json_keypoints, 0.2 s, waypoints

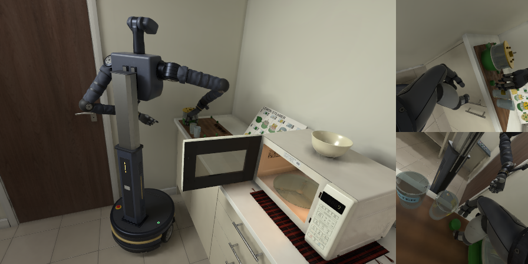R 331 -269 55, -1 -1 -100, -65 76 0, 40, tips 15 20 124, 24 74 125, 6 75 125, -10 40 66, -22 39 60. L 240 8 62, -1 -98 -18, -84 -9 53, 10, tips 15 -30 124, 15 -64 125, 6 -44 74, -10 -40 66, -22 -39 59. Base. Camera -1110 -837 701, 86 30 -41, 36 -93 6
{"right": {"points": [331.6, -268.2, 175.4, 350.3, -291.6, 55.4, 311.5, -246.1, 55.4], "thumb": [15.0, 19.5, 124.3], "index": [23.8, 73.8, 125.3], "middle": [6.3, 74.7, 124.9], "ring": [-10.1, 40.1, 65.9], "little": [-21.7, 39.3, 59.8]}, "left": {"points": [241.9, 126.3, 83.7, 227.8, 7.0, 69.5, 252.7, 9.6, 53.8], "thumb": [15.0, -29.5, 124.3], "index": [15.3, -64.2, 125.4], "middle": [5.8, -43.9, 74.0], "ring": [-9.9, -40.0, 66.0], "little": [-21.7, -39.2, 59.3]}, "base": [0.0, 0.0, 0.000]}

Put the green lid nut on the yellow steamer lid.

{"right": {"points": [333.2, -266.2, 170.4, 351.6, -291.6, 50.4, 311.3, -244.3, 50.3], "thumb": [15.0, 17.5, 124.3], "index": [23.8, 75.8, 125.3], "middle": [6.3, 76.7, 124.9], "ring": [-9.6, 40.6, 65.2], "little": [-21.3, 39.4, 59.5]}, "left": {"points": [242.2, 126.5, 83.7, 227.6, 7.5, 69.2, 251.8, 9.8, 54.0], "thumb": [14.8, -28.8, 125.0], "index": [15.1, -64.2, 124.6], "middle": [6.1, -43.8, 74.6], "ring": [-10.0, -40.0, 65.3], "little": [-21.3, -38.4, 59.3]}, "base": [0.0, -0.1, 0.000]}
